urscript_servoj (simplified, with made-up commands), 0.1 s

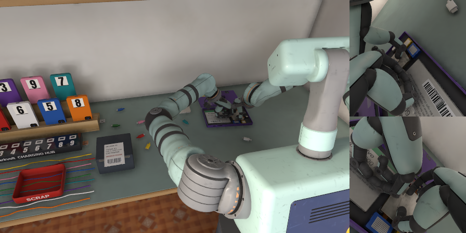R joints 122 49 -112 109 79 -72 127, 574 -91 9, -1 0 -100, 99 -13 -1, 14, tips 15 21 91, 15 59 92, 5 38 54. L joints 89 33 -62 71 124 -78 -26, 575 -28 1, 0 0 -100, 13 99 0, 0, tips 15 -34 86, 17 -45 86, 5 -36 60. Torso joints 126. Base. Camera -176 375 683, 75 -18 -63, -23 -97 1
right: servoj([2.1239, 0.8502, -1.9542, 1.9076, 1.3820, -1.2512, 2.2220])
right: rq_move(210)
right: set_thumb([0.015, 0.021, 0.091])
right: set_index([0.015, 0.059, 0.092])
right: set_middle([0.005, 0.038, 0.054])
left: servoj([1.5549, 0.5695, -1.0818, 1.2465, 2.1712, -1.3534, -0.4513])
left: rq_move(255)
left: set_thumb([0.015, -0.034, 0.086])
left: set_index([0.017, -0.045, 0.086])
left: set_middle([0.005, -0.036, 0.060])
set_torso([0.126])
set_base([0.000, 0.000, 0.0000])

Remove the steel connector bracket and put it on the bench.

right: servoj([2.1357, 0.8566, -1.9496, 1.9101, 1.3956, -1.2539, 2.2123])
right: rq_move(255)
right: set_thumb([0.017, 0.046, 0.077])
right: set_index([0.020, 0.034, 0.075])
right: set_middle([0.005, 0.038, 0.053])
left: servoj([1.5432, 0.5616, -1.0880, 1.2342, 2.1593, -1.3485, -0.4634])
left: rq_move(251)
left: set_thumb([0.015, -0.029, 0.090])
left: set_index([0.015, -0.050, 0.091])
set_base([0.000, 0.000, 0.0001])
